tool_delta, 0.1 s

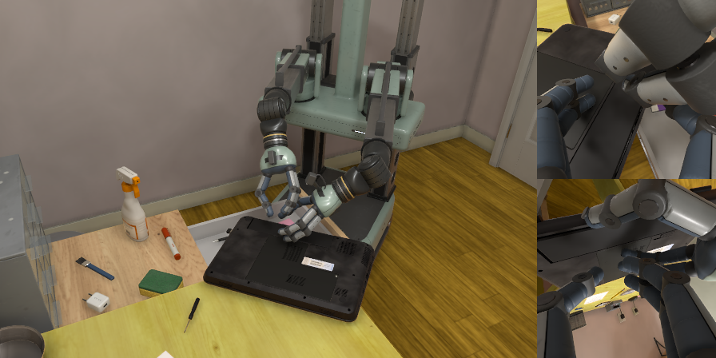R 40 668 899, 12 71 -70, 92 -34 -19, 22, tips 0 -35 146, 12 4 147, -12 4 147. L 45 711 893, -83 55 -10, -4 11 99, 71, tips 0 45 145, 12 -43 146, -12 -44 146. Camera 1000, 0 55 84, 100 -1 0

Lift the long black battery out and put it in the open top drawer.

R500500500500500500495t500506500i500500500m500500500 L500500500500500500501t500500500i500499500m500499500
